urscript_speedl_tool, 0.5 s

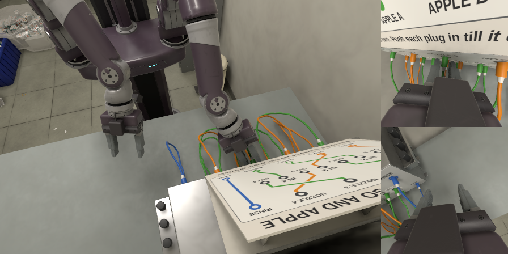R -199 528 220, -3 83 -55, -100 1 6, 65. L 161 569 207, 52 73 -44, -85 48 -21, 25. Base. Camera 1625, -3 87 49, 100 4 0

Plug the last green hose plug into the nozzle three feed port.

speedl(in_tool([-0.083, 0.129, -0.019, -0.07, -0.24, 0.15]), a=5) # right
rq_move(66) # right
speedl(in_tool([-0.033, 0.000, -0.170, -0.07, -0.12, -0.18]), a=5) # left
rq_move(66) # left
set_base([0.000, 0.000, 0.000])
